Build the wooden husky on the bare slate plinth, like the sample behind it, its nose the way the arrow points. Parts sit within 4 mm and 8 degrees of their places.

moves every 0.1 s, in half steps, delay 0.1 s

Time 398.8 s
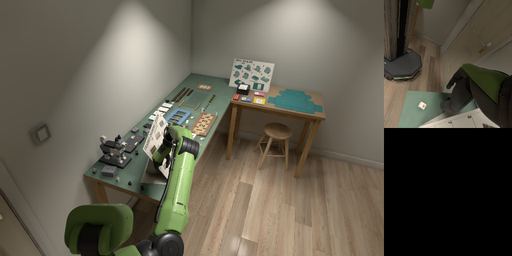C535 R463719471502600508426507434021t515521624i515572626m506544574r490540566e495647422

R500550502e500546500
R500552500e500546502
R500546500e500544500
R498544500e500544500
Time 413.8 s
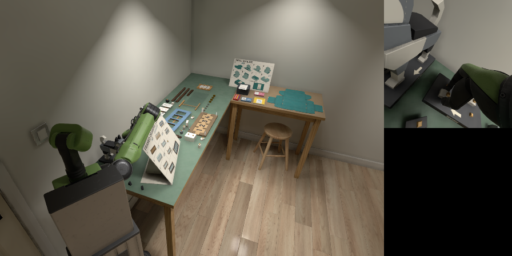C535 R392756567503600500406503534007t515530624i516560626m507545562r490543555e445660516

R498508498500502498500
R498506498500502498500
Rt502513496i501489497
R502500500
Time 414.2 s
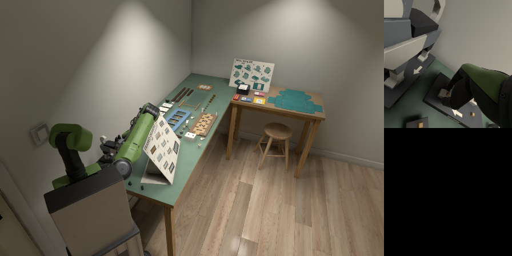C535 R391757567504600500406504535007t515530624i516560626m507545562r490543555e444661516

hold
hold
R498502500t501510497i502487496
R500504498502500500500
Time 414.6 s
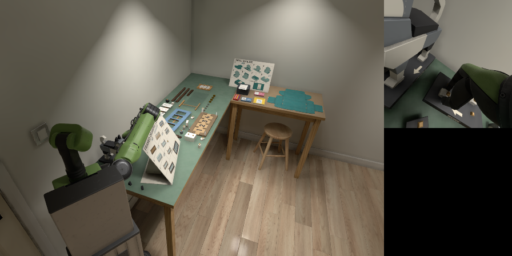C535 R392757567504600500406504535006t516532624i515562626m507545562r490543555e444661516

R500506498502500500500
R500504500
hold
hold
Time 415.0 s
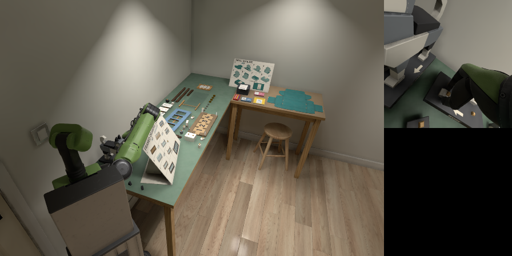C535 R392758567504600501407504535007t516531624i515561626m507545562r490543555e444661516

R500502500500500500500t500508498i501490497
Rt500503499i500497499
Rt500499500i500501500
Rt500498500i500502500
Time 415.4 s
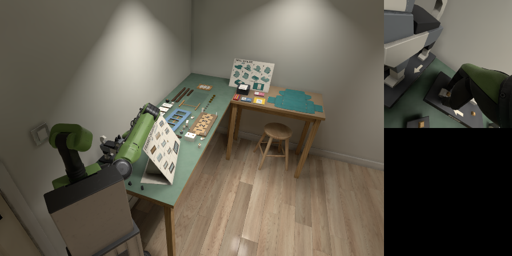C535 R392758567504600501407504535008t516531624i515562626m507545562r490543555e444661516

Rt500497500i499503500
Rt500496500i499504500
Rt500493500i500510499m500499505r500498505
Rt500496500i500510499m500499504r500499505
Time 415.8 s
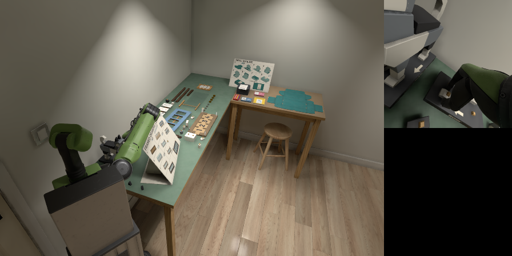C535 R392758567504600501407504535013t516527624i515565626m507545563r490543555e444661516

Rm500499508r500499505
Ri500501500m499499507r500499506
R498498500i500497500m499500506
R500492500500498502500m500500504r500499504
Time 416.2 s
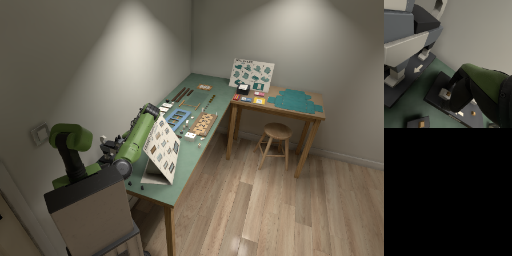C535 R392758567504600501407504535019t516524624i515573625m506543572r490541564e444661516

R500482500498496504500
R500474500496494504500r500500501
R500470500496492504500r500500501
R500466502496490504500
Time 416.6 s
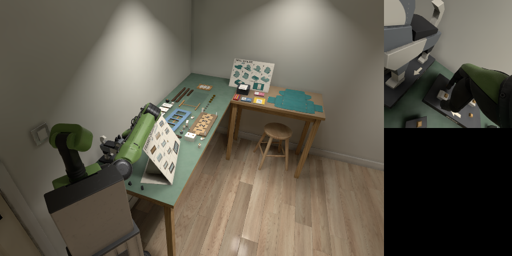C535 R392754567502600500405502532018t516524624i515571625m507543574r490540565e445660515

R502468500496492504500
R502480500496494502500
hold
R500500500500500500500
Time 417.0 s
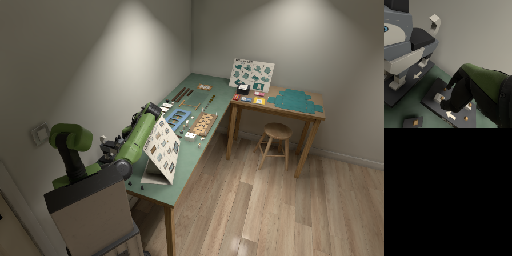C535 R392749567500600497404501527018t516524624i515571625m507543574r490540566e446659514

hold
hold
hold
R498496498
R498490498e500490500
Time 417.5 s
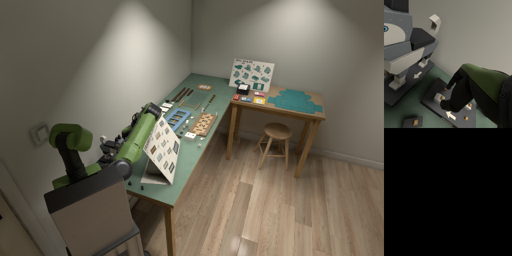C535 R392749567500600497404500527018t516524624i515571625m507543574r490540566e447659514

R500482500e500480500
R502474500e500474500
R500468500e500468500
R500460498e500462500
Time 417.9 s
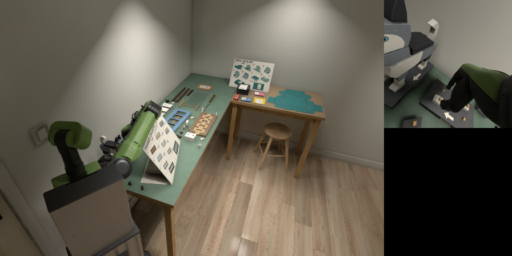C535 R392745567500600497404500527018t516524624i515571625m507543574r490540566e446656514

R500454498e500456500
R500448498e500452500
R500444500e500452498
R500446500e500452498
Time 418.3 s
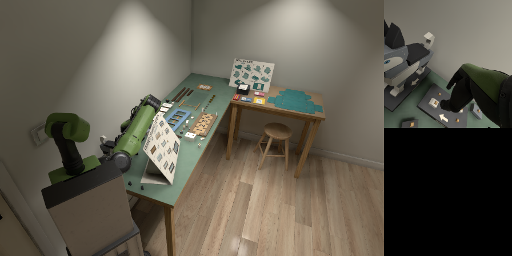C535 R392736567499600497404500527018t516524624i515571625m507543574r490540566e447646514

R500450498e500454500
R502454498e500456500
R502452498e500456500
R502454498e500456500
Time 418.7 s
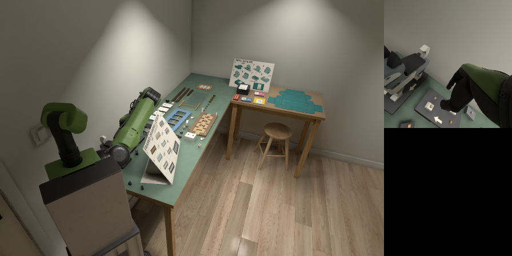C535 R392725567499600497404500527018t516524624i515571625m507543574r490540566e447636514

R500454498e500454500
R500454498e500454500
R500452498e500454500
R502452498e500454500
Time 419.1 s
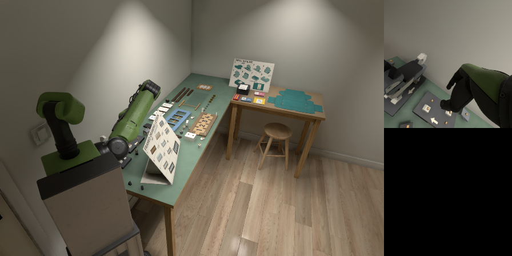C535 R392715567499600497404500527018t516524624i515571625m507543574r490540566e447626514

R502452498e500454500
R500450498e500454500
R500454498e500454500
R500454498e500456500
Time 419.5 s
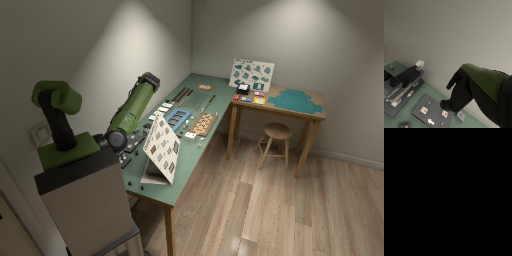C535 R392705567499600497404500527018t516524624i515571625m507543574r490540566e447616514

R502454498e500456500
R502452498e500454500
R500452498e500454500
R500452498e500454500
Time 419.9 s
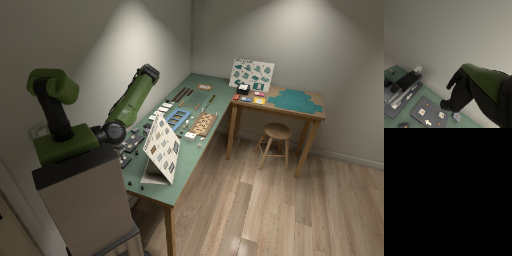C535 R392694567499600497404500527018t516524624i515571625m507543574r490540566e447604514

R500450498e500454500
R502452498e500454500
R502452498e500454500
R502454498e500456500
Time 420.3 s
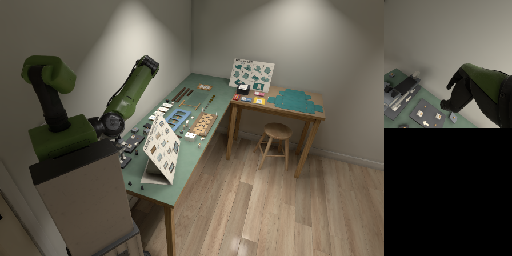C535 R392685567499600497404500527018t516524624i515571625m507543574r490540566e447596514

R500454498e500454500
R500454498e500454500
R500452498e500454500
R500452498e500454500
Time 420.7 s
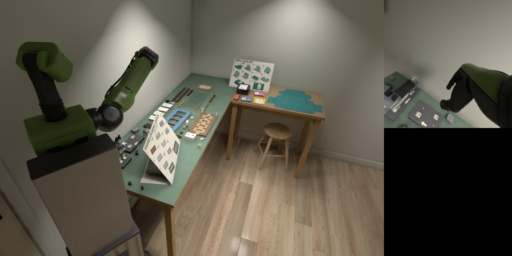C535 R392674567499600497404500527018t516524624i515571625m507543574r490540566e447584514

R500454498e500454500
R500458498e500456500
R502464498e498458502
R500472500e500468502
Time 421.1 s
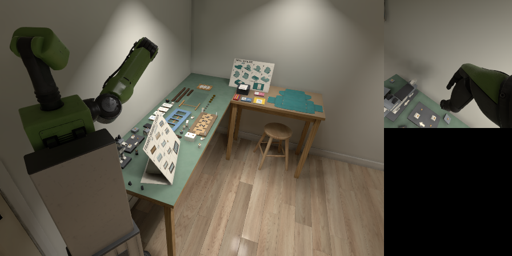C535 R392665567499600497404500527018t516524624i515571625m507543574r490540566e447574514

R500480500e500480500
R500488500e500488500
hold
hold
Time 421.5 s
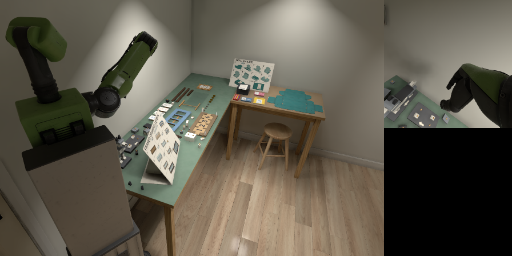C535 R392661567500600497404500527018t516524624i515571625m507543574r490540566e447571514

R498498500
hold
hold
R504504504504504506500t500498500i500502500
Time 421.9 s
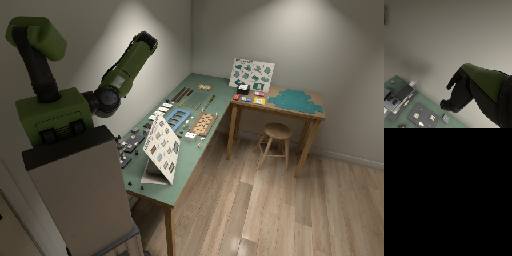C535 R392661567500600497404500527018t516524624i515571625m507543574r490540566e447571514

R512512508510510510500
R518518511517516513500
R520520511521520517500
R520524507521522519500
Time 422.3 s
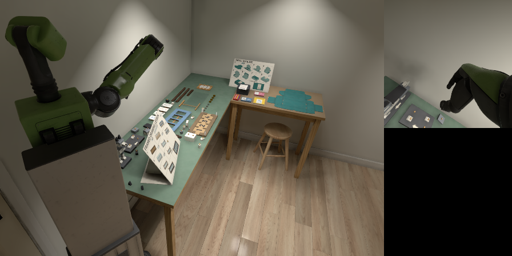C535 R395665570491599509408488537021t515522624i515573625m507543574r490540566e457577512

R516522503521522517500
R512522502519524515500
R512522500519526515500
R510520496517526513500
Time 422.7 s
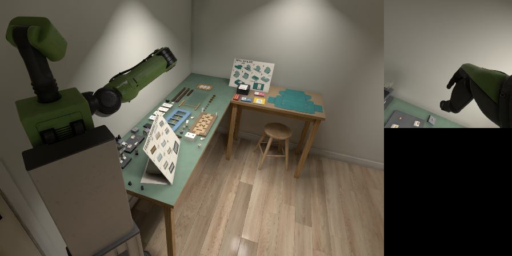C535 R397669571482596523417473548021t515522624i515573625m507543574r490540566e468586508

R510518490514528511500
R505516486514530511500
R503514482512530512500
R501514476510532510500
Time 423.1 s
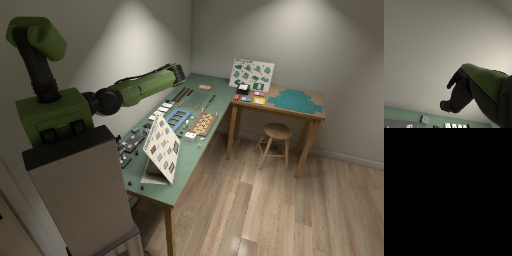C535 R399673569480590538433459562021t515522624i515573625m507543574r490540566e480606500

R499512472508532510500
R497510466504532510500
R494508462502532508500
R495506466500526506500
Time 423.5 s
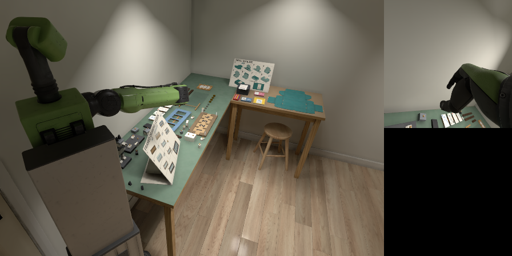C535 R399675563483588545450453573021t515522624i515573625m507543574r490540566e484622494

R495504474498518504500
hold
R500500496
hold
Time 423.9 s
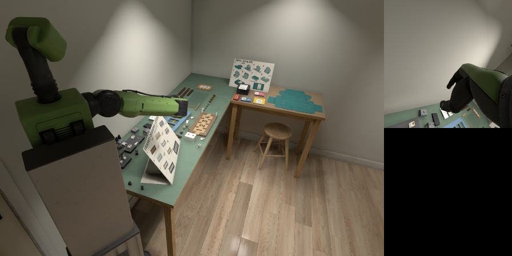C535 R398675559486587547460452578021t515522624i515573625m507543574r490540566e483635488

hold
hold
B498500503
B494500508
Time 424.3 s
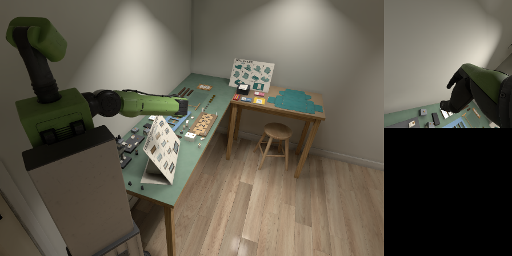C535 R398676559486588546459452578021t515522624i515573625m507543574r490540566e483635489

B490500515
B485500520
B481500526
R500498498 B477499531
